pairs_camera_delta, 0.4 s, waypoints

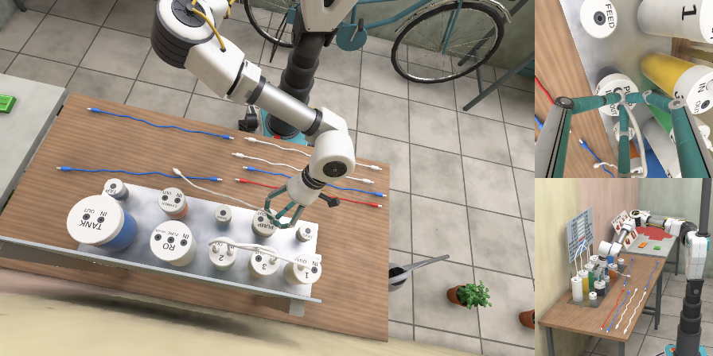R 22 113 796, -39 54 74, -68 37 -63, 9, tips 0 -11 200, 8 5 200, -10 6 200. Base. Camera 909, 13 -38 -92

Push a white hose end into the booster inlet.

position x=-1 y=+0 z=+0 grip=-9 thumb thumb_x=+0 thumb_y=+8 thumb_z=-3 index index_x=-10 index_y=-6 index_z=-5 middle middle_x=+10 middle_y=-7 middle_z=-4 | base forward=+0 left=+0 turn_left=+0.0
